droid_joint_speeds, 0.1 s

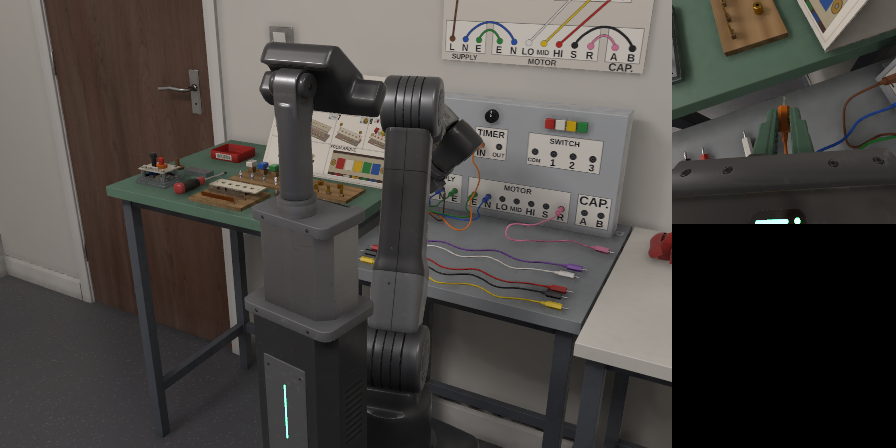R joints -22 24 75 44 62 -75, 535 292 98, 10 70 -71, 99 -13 0, 12. Torso joints 217. Base. Camera -795 -580 671, 71 59 -38, 63 -78 -2

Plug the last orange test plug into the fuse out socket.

[-0.09, -0.23, -0.06, -0.39, -0.28, 0.92, 1.00, 0.000, 0.000, 0.000, 0.00]
